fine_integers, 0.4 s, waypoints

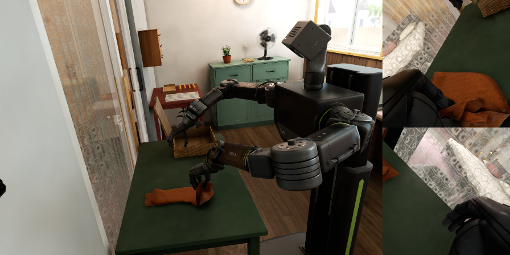R 528 -294 124, 8 -1 -100, 100 -4 8, 48, tips 13 9 105, 18 69 105, 4 70 105, -11 70 102, -23 72 92. L 493 7 93, 4 -5 -100, -73 68 -6, 0, tips 12 -24 103, 17 -37 104, 3 -37 104, -11 -39 102, -23 -40 92. Base. Camera 629 774 655, -15 -91 -38, -98 19 -9
52830,-29366,12352,22217,21340,746,4813,1280,895,10465,1760,6946,10515,362,6989,10532,-1051,7010,10222,-2344,7172,9205,49268,681,9329,-12376,28645,-969,41,1191,-2376,10340,1735,-3693,10366,327,-3660,10433,-1093,-3861,10212,-2275,-4001,9221,0,0,0

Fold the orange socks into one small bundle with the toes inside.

52835,-29417,12320,22218,21344,755,4845,1279,860,10447,1759,7034,10530,377,7038,10483,-1048,7027,10223,-2338,7189,9201,56995,-4441,10035,-17756,25415,-958,0,1732,-5791,8647,1477,-1877,9356,447,-2885,9940,-1097,-3873,10219,-2269,-3997,9220,-2,0,-1
